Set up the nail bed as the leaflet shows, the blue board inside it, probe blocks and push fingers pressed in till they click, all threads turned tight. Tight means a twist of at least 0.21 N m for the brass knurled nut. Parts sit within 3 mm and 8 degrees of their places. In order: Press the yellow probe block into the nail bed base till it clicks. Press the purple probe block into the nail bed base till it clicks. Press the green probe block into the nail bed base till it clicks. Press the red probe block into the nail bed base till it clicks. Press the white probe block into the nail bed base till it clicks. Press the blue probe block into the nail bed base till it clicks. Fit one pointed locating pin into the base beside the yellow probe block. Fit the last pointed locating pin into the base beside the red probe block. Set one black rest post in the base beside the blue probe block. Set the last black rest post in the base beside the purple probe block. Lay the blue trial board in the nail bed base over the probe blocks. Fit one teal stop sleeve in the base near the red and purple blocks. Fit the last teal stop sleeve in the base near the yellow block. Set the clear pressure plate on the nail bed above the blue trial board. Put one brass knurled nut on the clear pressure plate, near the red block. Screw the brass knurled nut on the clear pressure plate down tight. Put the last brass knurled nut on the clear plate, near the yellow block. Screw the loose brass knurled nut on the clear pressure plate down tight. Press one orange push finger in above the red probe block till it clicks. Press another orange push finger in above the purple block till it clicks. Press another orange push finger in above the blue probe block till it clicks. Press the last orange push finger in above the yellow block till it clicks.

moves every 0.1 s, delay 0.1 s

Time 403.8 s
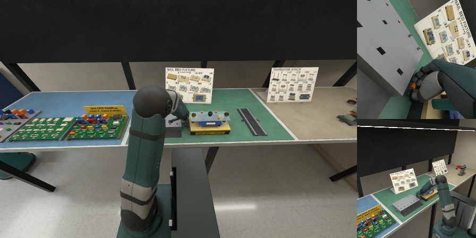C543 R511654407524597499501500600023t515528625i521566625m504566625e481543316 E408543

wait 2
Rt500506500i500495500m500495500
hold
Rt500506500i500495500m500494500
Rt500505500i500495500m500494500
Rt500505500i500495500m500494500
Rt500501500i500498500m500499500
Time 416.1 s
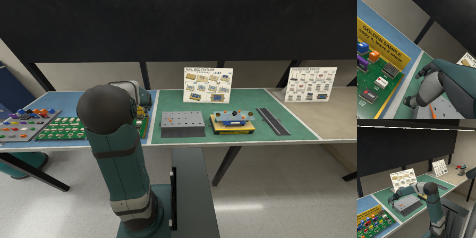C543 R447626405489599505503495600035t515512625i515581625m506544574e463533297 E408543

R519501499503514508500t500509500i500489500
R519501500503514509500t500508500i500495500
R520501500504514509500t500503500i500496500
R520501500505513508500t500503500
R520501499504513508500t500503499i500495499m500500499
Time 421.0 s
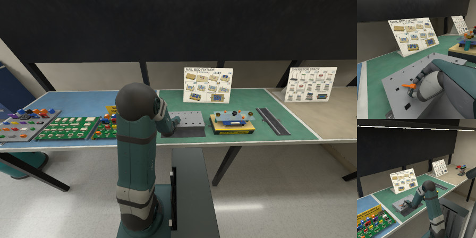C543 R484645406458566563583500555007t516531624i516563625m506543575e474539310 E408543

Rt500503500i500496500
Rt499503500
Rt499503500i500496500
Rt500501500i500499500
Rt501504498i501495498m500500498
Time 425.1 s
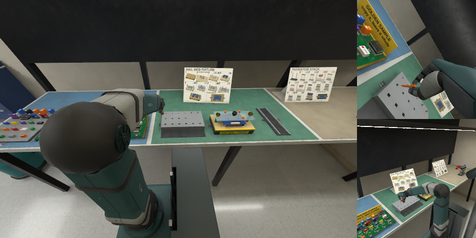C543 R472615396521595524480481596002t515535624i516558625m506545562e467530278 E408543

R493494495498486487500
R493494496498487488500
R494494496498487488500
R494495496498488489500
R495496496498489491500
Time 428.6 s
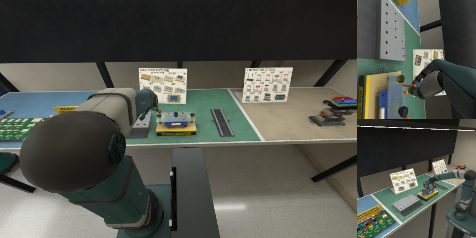C543 R468610392543585531441500581002t516535625i516558625m506545562e466530273 E408543

B478500500
B487500500
hold
hold
hold
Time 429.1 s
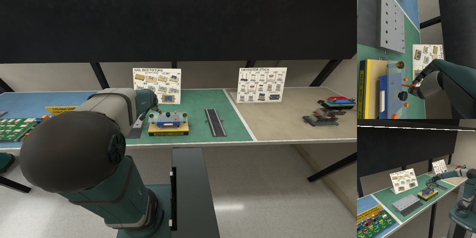C543 R468610392543585531441500581002t516535625i516558625m506545562e466530273 E408543

R500510501
R500519501
R499522502
R499517501
R499510500t500509497i501493498
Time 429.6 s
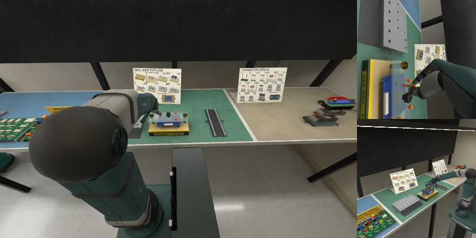C543 R468616393543585531441500581002t516535625i516558625m506545562e466530276 E408543

R499503500501499500500
hold
R500500500
R500500500500500500500
hold
hold
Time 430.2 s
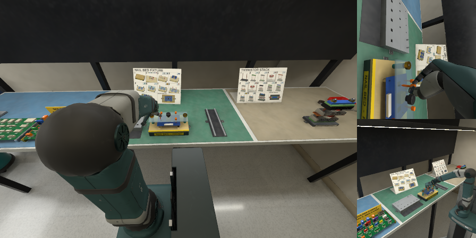C543 R468619393543585531441500581001t516536624i516559625m506545562e466530277 E408543

hold
R501500500
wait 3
R501500499
R501501499
R500502499
R500504500
R500504500
R500504500
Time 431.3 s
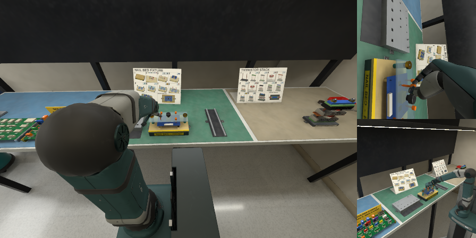C543 R468619392543585532441500581001t516536624i516559625m506545562e466530277 E408543

R500504500
R500504500
hold
R500501500
hold
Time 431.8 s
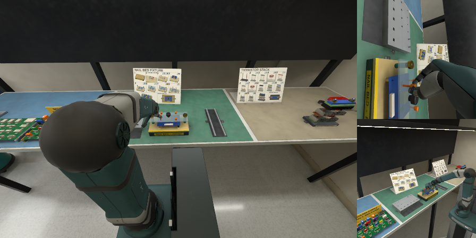C543 R468621392543585531441500581001t516536624i516559625m506545562e466530278 E408543

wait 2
R500504500
R500508500
R500511500
R500511500
R499510500
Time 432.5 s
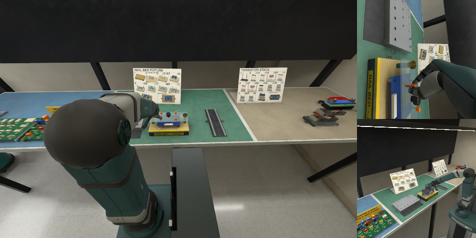C543 R468624392543585531441500581001t516536624i516559625m506545562e466530280 E408543

R499509500
hold
R500502500
hold
hold
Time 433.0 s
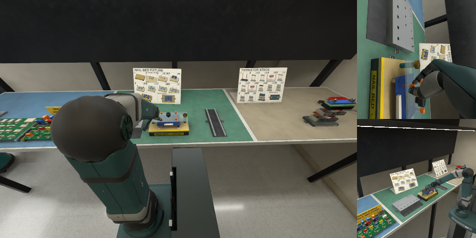C543 R468628392543585531441500581001t515536624i516559625m506545562e466530283 E408543

Rt501504499i501496499
Rt501500500i500499500
Rt500498500i500502500
Rt500496500i500504500
Rt500491500i500509500m500500502
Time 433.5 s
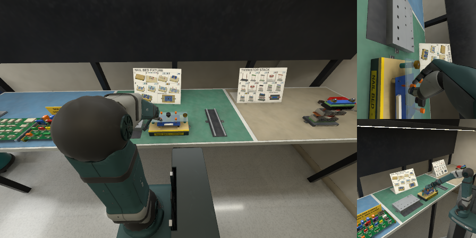C543 R468628392543585532441500581004t516534624i516561626m506545562e466530283 E408543

Rt499490500i499508500m500497504
Rt500494500i499506500m500500505
Rt500499500m500500506
R500496500i500499500m500500503
R500489500499502501500m500500502
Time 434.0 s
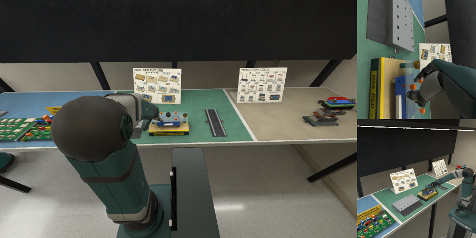C543 R468628392543585531441500581016t515525624i515570626m507544569e466530283 E408543

R501487501498505505500m500500502
R501490501497510509500
R501495502496513512500m500500502
R502496502496514513500m500500502
R502497501496514513500m500500502
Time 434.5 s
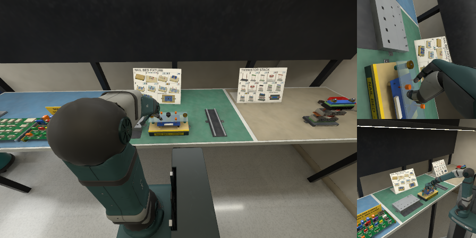C543 R468623393535591522454497588015t515526624i515568626m507543571e466530281 E408543

R502496501496515513500m500500502
R502497501496515512500m500500502
R502496502496515512500
R502497501496515512500
R502496501496515512500
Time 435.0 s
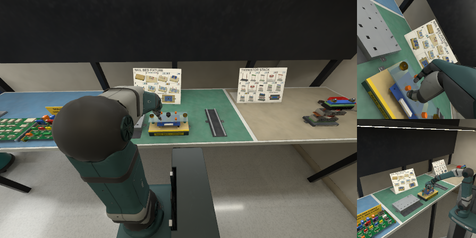C543 R468622393517598508480496598015t515526624i515568626m507543574e466530282 E408543

R502497501497514511500
R502498501497512509500
R501498500498510507500
R501499500498507505500
R501499500499504503500
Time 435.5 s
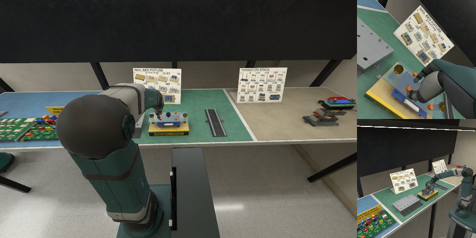C543 R468621393502600501502499600015t515526624i515568626m507543574e467531284 E408543

hold
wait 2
Rt500499500i500502500m499500501
Rt500491502i500511502m499501512
Rt500478502i501521502m498510532
Rt500469499i504529499m498538546
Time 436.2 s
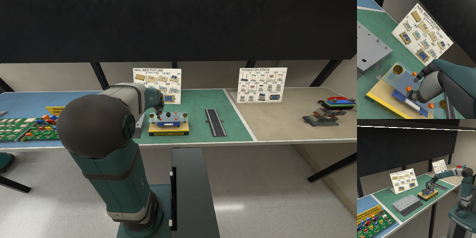C543 R468621393500600500504500600019t515524625i515572626m506543578e467531284 E408543

Rt500471497i504524497m497559536
Ri505516497m500551517
Rm501527502
Rm501509499
Rm500503499
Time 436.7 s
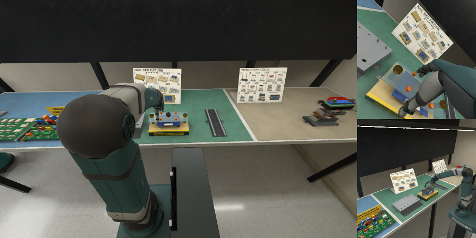C543 R468621393500600500504500600096t515489623i521605624m504603626e467531284 E408543

hold
Rt500516501i500488501m500488500
R500499500
R500498500t500514501i500488500m500488500
R500498500t500512500i500490500m500488500
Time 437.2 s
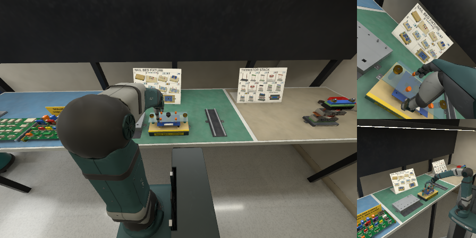C543 R468620393500600500504500600077t515502624i521593626m504595625e467531284 E408543

R500498500t500513500i500489500m500488500
R500498500t500512500i500489500m500488500
R501498500t500511500i500489500m500488500
R501498500t500509500i500488500m500488500
R501499500t500509500i500487500m500488500
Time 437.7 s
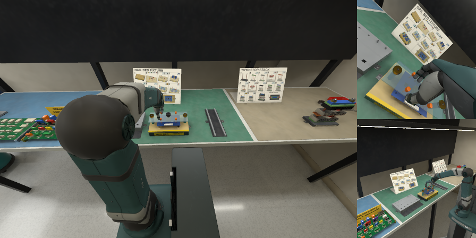C543 R468619393500600500504500600042t515519625i521576626m504576625e467530283 E408543

R501501500t500509500i500494500m500490500
R500503500t500503500i500493500m500495500
R500504500t500504500m500497500
R500503500t500503499i500495499m500498499
R500503500t500503500i500499500m500499500
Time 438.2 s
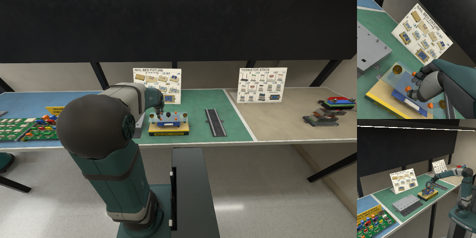C543 R468620393500600500504500600021t515528625i521564626m504565625e467531284 E408543

R500503500t500501500
R500503500i500501500
R500503499
R500503499
R500502500
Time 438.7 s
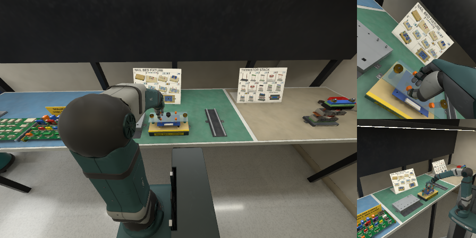C543 R468622393500600500504500600019t515530625i521564625m504564625e467531284 E408543

R500502500
R500502500
R500502500
R500502500
hold
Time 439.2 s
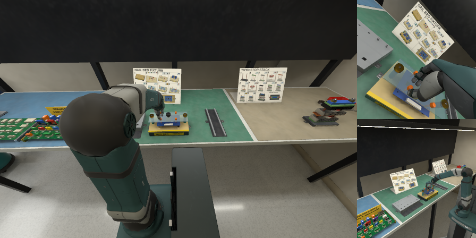C543 R468623393500600500504500600019t515530625i521564625m504564625e467531285 E408543

R500501500
R500501500
hold
R500501500
R500501500
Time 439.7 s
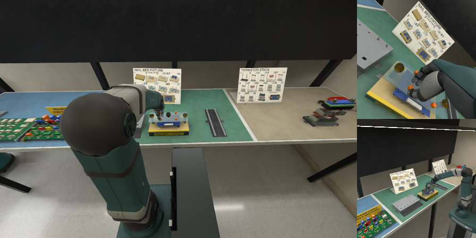C543 R468623393500600500504500600019t515530625i521564625m504564625e467531285 E408543

R500502500
hold
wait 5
Rt500505500i500495500m500495500
hold
Rt500505500i500495500m500494500
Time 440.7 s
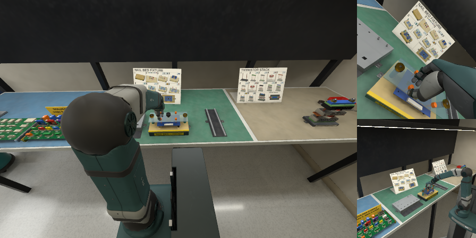C543 R468624393500600500504500600017t515531625i521563625m504563626e467531285 E408543

Rt500505500i500495500m500494500
Rt500505500i500495500m500494500
Rt500505500i500494500m500494500
Rt500505500i500494500m500495500
Rt500503499i500497499m500498499
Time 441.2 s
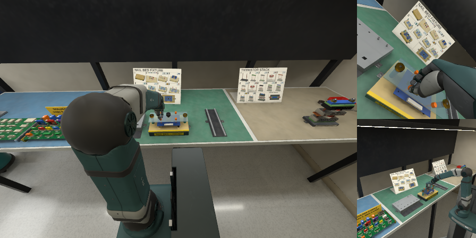C543 R468624393500600500504500600000t515539625i521554626m504554626e467531285 E408543

R500501500t500510497i499493497m500496498
R500503501t501514495i499490496m500495498
R500504501t501511497i499495498m500497499
R500505500t501504499i500500499m500500501
R500507500t502507498i500499499m500501500
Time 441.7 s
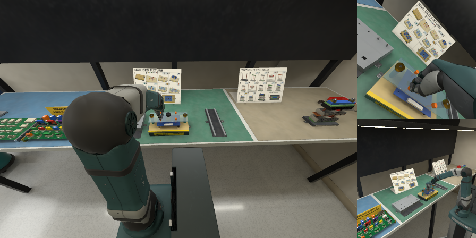C543 R468625393500600500504500600000t514541625i521548625m504548624e467531286 E408543

R500509500t502512496i500496498m500499499
R500510499t502513496
Rm500499500
R499506499t502512496
R499500499t502511497i499497499
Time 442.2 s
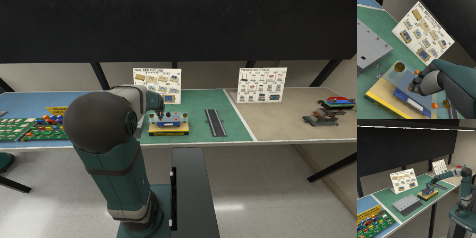C543 R468625393500600501505499600000t514541625i521548625m504548624e467531287 E408543

R499498499499500500500t502510497i499498499m500500501
R499498499
Rt502508498
Ri500497499m500499499
hold
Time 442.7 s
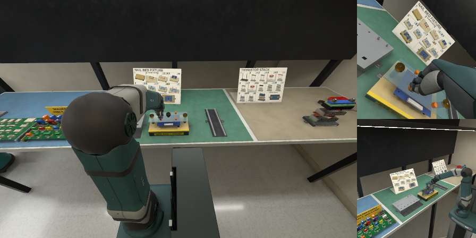C543 R468624393500600500504500600000t514541625i521549625m504549625e467531286 E408543

Ri500498499
Rt502509497
Ri500497498
Rt502507498i500497499
Rt501504499i500500499m501500500
Rt501502499i500502500m500501500
Rt501502499
Rt501503499
Rt501504499i500501500m500499500
hold
Ri501501500
hold
Rt501503499i501502500
Rm500501500
Rm500501500
Ri500502500m501500500
Rm500499500
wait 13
Rt500502499
hold
hold
Rt501504499
R500496500t501503499i501503500m500501500
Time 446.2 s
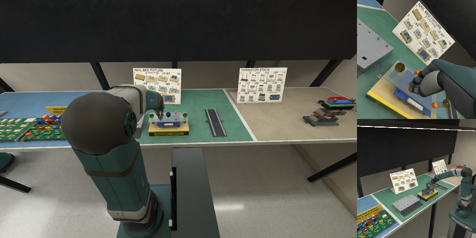C543 R468624393500600500504500600000t513540625i522549625m504550625e467531286 E408543

R500487500t501497500i501509502m500506501
R500476499t501489500i501515502m500509501
R500465496t500486500i502516500m500515500
R501459489t500489500i500512500
R501460479t500495500i499507499
